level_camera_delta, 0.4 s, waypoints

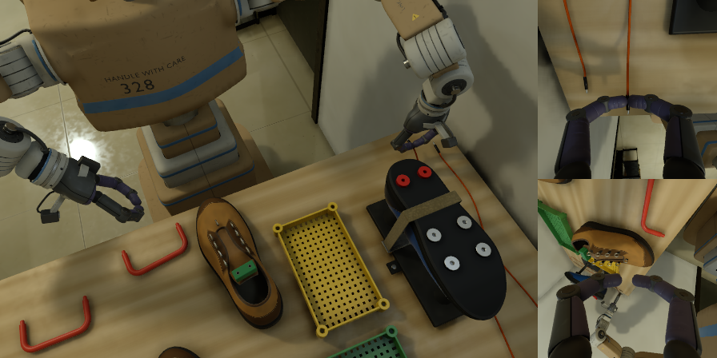R -262 622 286, 63 77 -7, -45 44 78, 13, tips 0 -15 130, 0 14 130. L 282 752 480, 0 100 0, -93 0 -37, 0, tips 0 9 129, 0 -8 130. Base. Camera 794, -5 88 48, 100 5 0

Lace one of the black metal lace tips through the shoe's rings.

R511504503500500500499t500500500i500500500 L485500501498492502500t500498499i500504498 B500500500
